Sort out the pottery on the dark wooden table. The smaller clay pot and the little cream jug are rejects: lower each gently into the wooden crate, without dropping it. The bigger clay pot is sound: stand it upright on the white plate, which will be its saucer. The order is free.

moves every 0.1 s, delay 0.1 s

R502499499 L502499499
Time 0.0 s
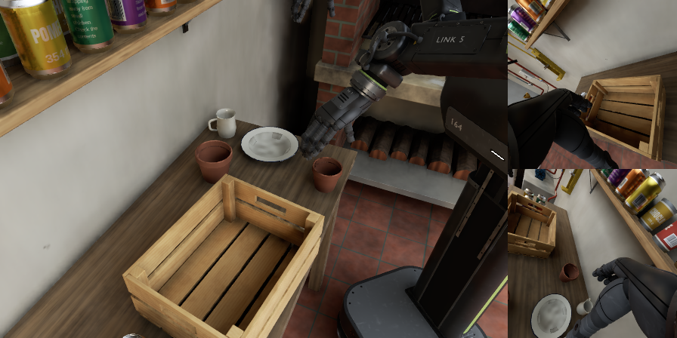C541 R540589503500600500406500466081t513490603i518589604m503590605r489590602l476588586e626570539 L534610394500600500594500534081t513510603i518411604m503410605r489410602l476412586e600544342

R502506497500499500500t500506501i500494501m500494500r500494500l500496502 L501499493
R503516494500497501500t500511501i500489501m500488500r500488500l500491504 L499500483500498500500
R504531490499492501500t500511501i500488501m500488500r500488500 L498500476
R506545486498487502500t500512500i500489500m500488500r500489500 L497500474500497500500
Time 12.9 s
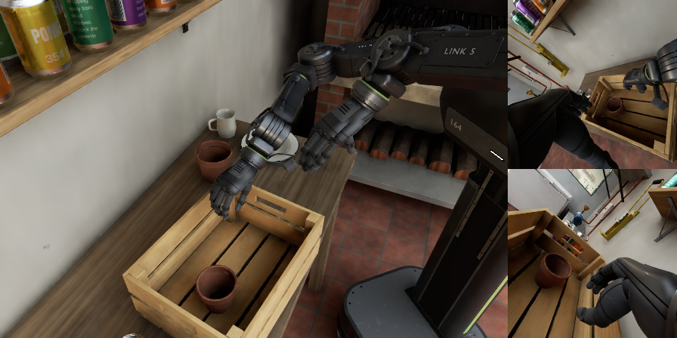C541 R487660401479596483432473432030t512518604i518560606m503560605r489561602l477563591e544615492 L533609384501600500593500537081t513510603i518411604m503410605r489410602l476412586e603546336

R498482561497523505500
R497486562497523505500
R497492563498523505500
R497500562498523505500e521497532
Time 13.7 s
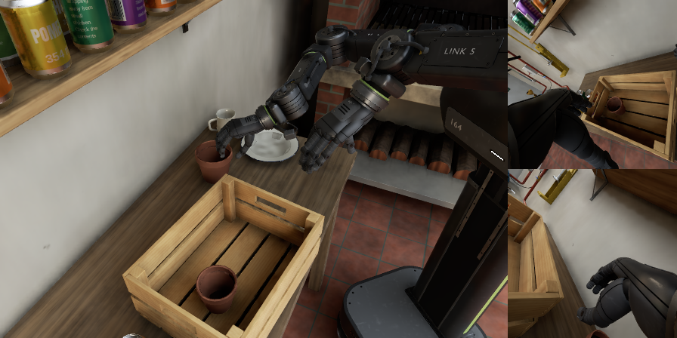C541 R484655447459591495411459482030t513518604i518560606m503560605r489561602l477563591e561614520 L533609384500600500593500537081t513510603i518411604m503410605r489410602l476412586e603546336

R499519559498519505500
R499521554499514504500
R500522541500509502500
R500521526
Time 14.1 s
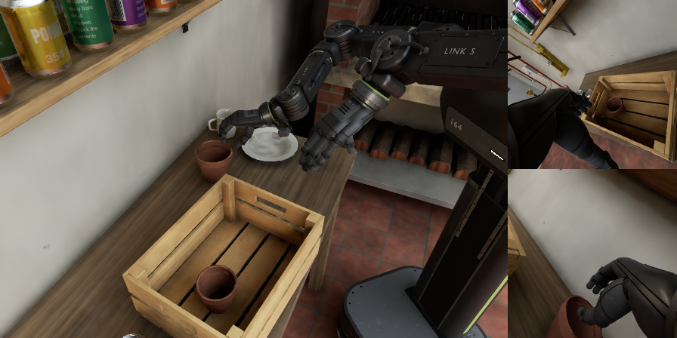C541 R484661465454589501411454501030t513518604i518560606m503560605r489561602l477563591e567614526 L533609384500600500593500537081t513510603i518411604m503410605r489410602l476412586e603546336

R501515512
hold
hold
hold
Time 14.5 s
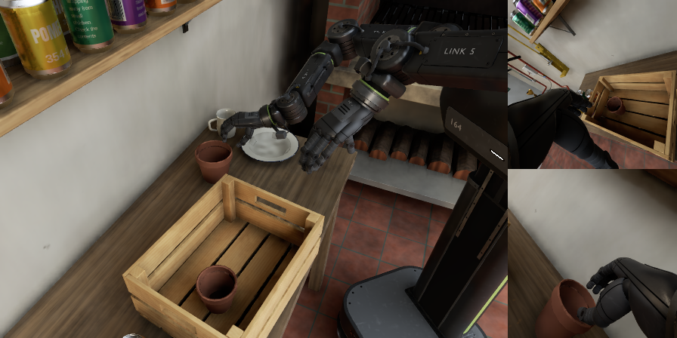C541 R484667472454589502411454505030t513518604i518560606m503560605r489561602l477563591e569614527 L533609384501600500593500537081t513510603i518411604m503410605r489410602l476412586e603546336

R500507501
R499516502
R497527502
R496533501e494514490
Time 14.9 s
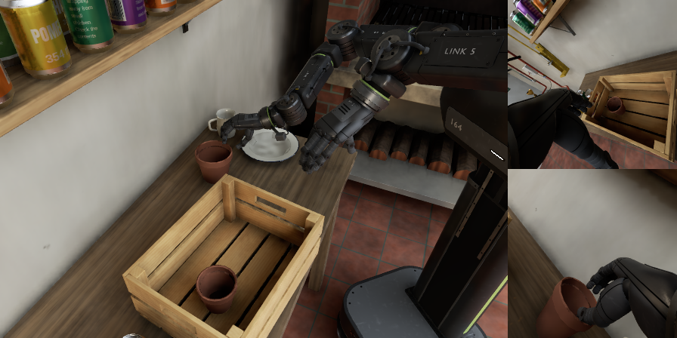C541 R483671473454589503411454505030t513518604i518560606m503560605r489561602l477563591e569617526 L533609384500600500593500537081t513510603i518411604m503410605r489410602l476412586e603546336

R495533501e493513489
R496529500e494514489
R497522500
R499516499
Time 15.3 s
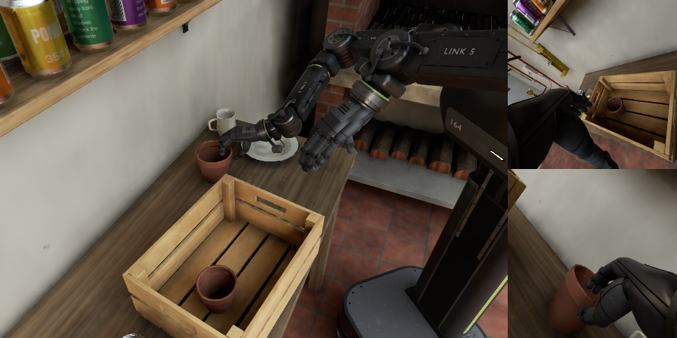C541 R481681473454589503411454505030t513518604i518560606m503560605r489561602l477563591e567620523 L533609384500600500593500537081t513510603i518411604m503410605r489410602l476412586e603546336

R500509500
hold
hold
hold
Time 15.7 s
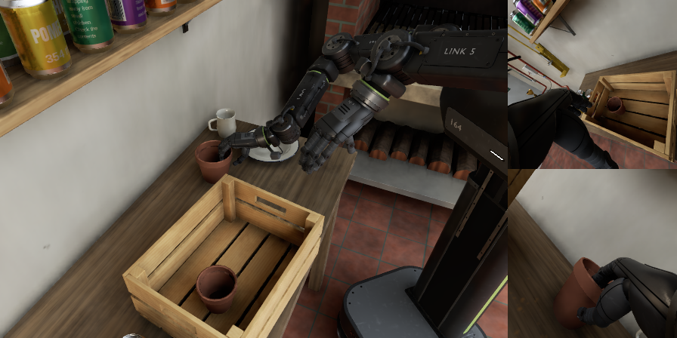C541 R481686473454589503411454505030t513518604i518560606m503560605r489561602l477563591e566623522 L533609384500600500593500537081t513510603i518411604m503410605r489410602l476412586e603546336

Rt500502500i500495499m500497500r500497500l500497500
Rt500505500i500493499m500495500r500495500l500495500
Rm500495500l500495500
Rt500504500i500496500m500495500r500495500l500495500
Rt500504500i500496500m500495500r500495500l500495500
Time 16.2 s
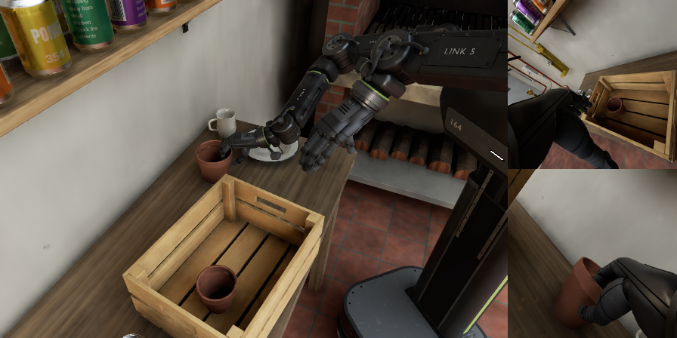C541 R481686473454589503411454505021t513521604i518554605m503556605r489557602l477559591e566623522 L533609384500600500593500537081t513510603i518411604m503410605r489410602l476412586e603546336

Rm500495500r500495500l500495500
Rt500504500i500496500m500495500r500495500l500496500
Rt500504500i500496500m500495500r500495500
Rt500504500i500496500m500495500r500495500l500501500
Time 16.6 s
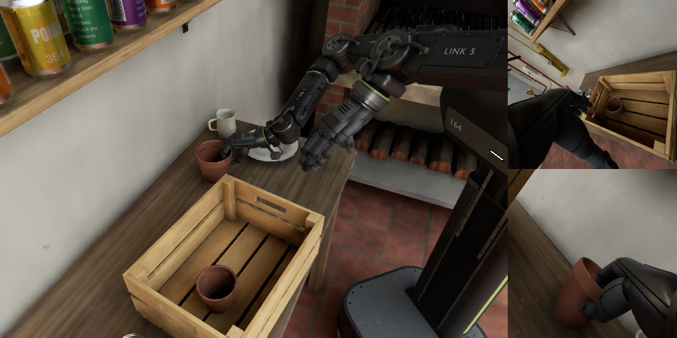C541 R481686473454589503411454505012t513526604i518550605m503550605r489551602l477553592e566623522 L533609384500600500593500537081t513510603i518411604m503410605r489410602l476412586e603546336

Rt500504500i500496500m500495500r500495500
Rt500504500i500495500m500495500r500495500
Rt500501500i500499500m500499500r500494500
Rt501512496i500493497m500498498r501497499
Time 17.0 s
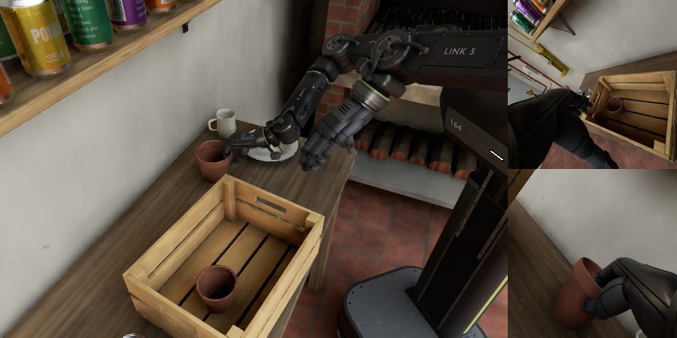C541 R481686473454589503411454505005t513528605i518547606m503545606r489546603l477554592e566623522 L533609384500600500593500537081t513510603i518411604m503410605r489410602l476412586e603546336

Rt503525489i499488494m501495497r501495498l500499500
Rt504532482i499483491m501492495r501494497
Rt504530484r501494497
R501497499i499482491m500491495l500499500
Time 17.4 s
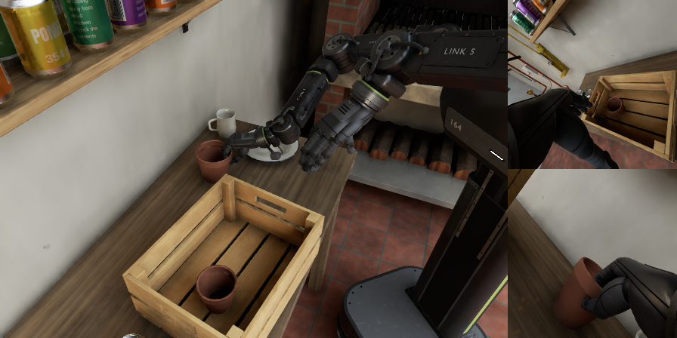C541 R481686473454589503411454505001t513531604i517546605m504544605r489545603l477554592e566623522 L533609384501600500593500537081t513510603i518411604m503410605r489410602l476412586e603546336

R501488499i501481491l500499500
R503477500t502527485m500492496r500497499
R509464506500501501500t500525488i499482492m500494497r500498499l500499500
R518458513500503501500t500526487i500481491m501493497
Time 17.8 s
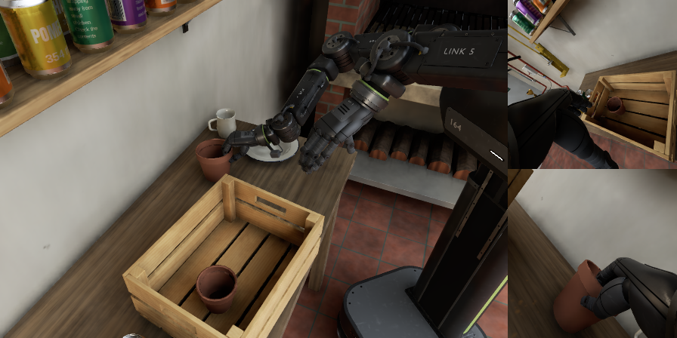C541 R481682473454589502411454505000t515533603i516547605m503543604r490543601l477552592e568620524 L533609384501600500593500537081t513510603i518411604m503410605r489410602l476412586e603546336

R531464523500505501500t500527485i500480490r500498499l500499500
R543477531500507500500l500499500
R550489537500508500500
R552495539500508500500
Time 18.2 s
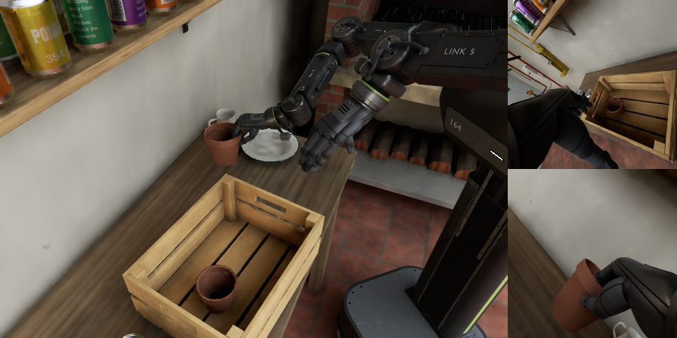C541 R490672480454589505412454509000t515532603i518547605m505543605r489544602l477551592e573612531 L533609384501600500593500537081t513510603i518411604m503410605r489410602l476412586e603546336

R553498540501508500500
R553500540501508500500m499492495r501495498l500499500
R552504539500507500500
R550510537500506500500
